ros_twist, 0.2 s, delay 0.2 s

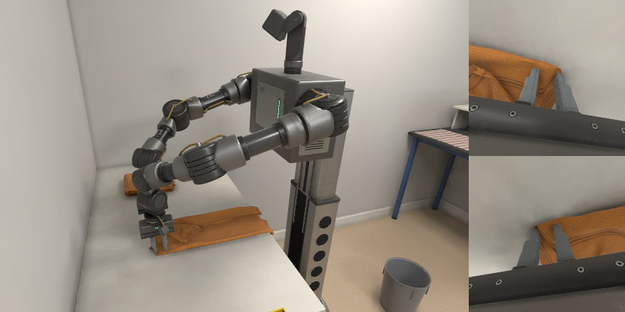R 560 -74 16, -6 0 -100, -100 0 6, 22. L 561 77 15, -4 0 -100, 100 1 -4, 25. Base. Camera 607 943 730, -32 -86 -39, -94 34 2

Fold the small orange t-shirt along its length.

right_twist: {linear: {x: 0.000, y: 0.000, z: 0.000}, angular: {x: 0.00, y: 0.00, z: 0.00}}
right_gripper: {position: 0.019}
left_twist: {linear: {x: 0.000, y: 0.000, z: 0.000}, angular: {x: 0.00, y: 0.00, z: 0.00}}
left_gripper: {position: 0.020}
cmd_vel: {linear: {x: 0.000, y: 0.000}, angular: {z: 0.00}}
